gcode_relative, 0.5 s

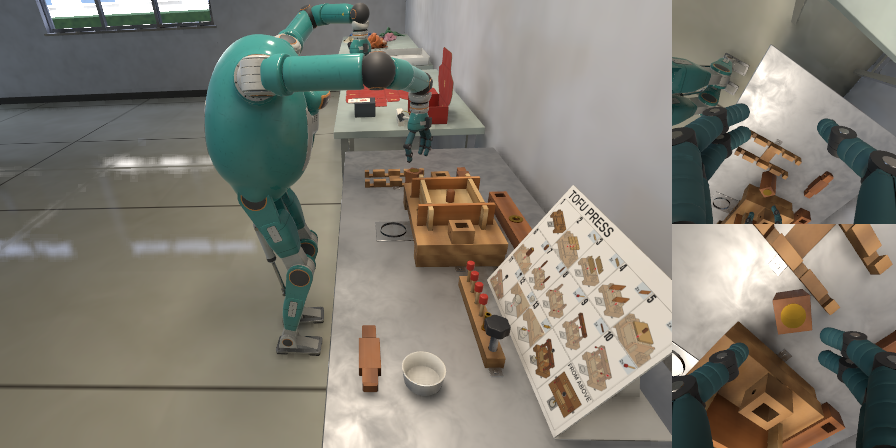R 491 -64 888, 0 -1 -100, 66 75 -1, 63, tips 0 -41 146, 12 40 146, -12 39 147. L 310 333 1067, 0 0 -100, 86 51 0, 60, tips 0 39 146, 12 -38 147, -12 -38 147. Base. Camera 290 -1419 1418, -6 86 -51, 100 4 -5

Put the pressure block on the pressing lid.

T1 G91 G1 X-3.2 Y15.5 Z-25.5 A1.0 B0.0 C2.9 S63.9
T2 G91 G1 X0.0 Y0.0 Z0.0 A0.0 B0.0 C0.0 S60.6
